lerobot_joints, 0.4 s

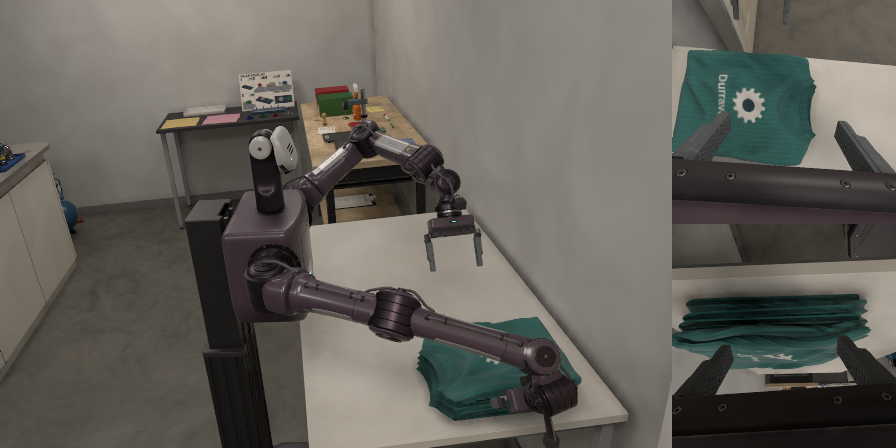R joints 92 28 -136 29 -52 85 11, 625 -292 124, -10 72 -69, -98 -17 -5, 110. L joints 126 27 -107 95 -52 36 -88, 516 -28 329, 7 -50 -86, -99 -15 0, 110. Torso joints 706. Base. Camera 327 -1321 1048, -8 91 -41, 100 5 -7
{"right_j1.pos": 92.3, "right_j2.pos": 27.8, "right_j3.pos": -135.5, "right_j4.pos": 29.1, "right_j5.pos": -52.2, "right_j6.pos": 85.4, "right_j7.pos": 11.5, "right_grip.pos": 100, "left_j1.pos": 125.7, "left_j2.pos": 27.5, "left_j3.pos": -107.4, "left_j4.pos": 94.8, "left_j5.pos": -52.0, "left_j6.pos": 35.6, "left_j7.pos": -88.4, "left_grip.pos": 100, "t1.pos": 706.0, "forward.pos": 0.0, "left.pos": 0.0, "turn_left.pos": 0.0}

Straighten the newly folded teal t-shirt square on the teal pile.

{"right_j1.pos": 92.3, "right_j2.pos": 28.6, "right_j3.pos": -135.9, "right_j4.pos": 29.9, "right_j5.pos": -52.2, "right_j6.pos": 86.4, "right_j7.pos": 11.5, "right_grip.pos": 100, "left_j1.pos": 126.2, "left_j2.pos": 27.0, "left_j3.pos": -107.2, "left_j4.pos": 94.0, "left_j5.pos": -52.4, "left_j6.pos": 36.3, "left_j7.pos": -88.5, "left_grip.pos": 100, "t1.pos": 706.0, "forward.pos": 0.1, "left.pos": 0.0, "turn_left.pos": 0.0}
